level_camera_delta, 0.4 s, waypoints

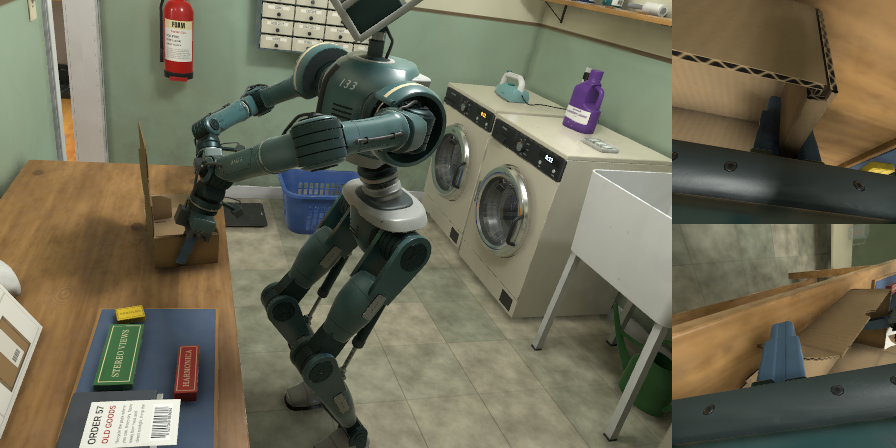R -236 619 1289, 29 65 -71, 25 -76 -60, 0. L -255 634 1008, -32 94 -14, 37 -1 -93, 9. Base. Camera 1463, 6 45 89, 99 -14 0

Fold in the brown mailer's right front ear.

R440500470500500500500 L501501502500501500496 B500500500
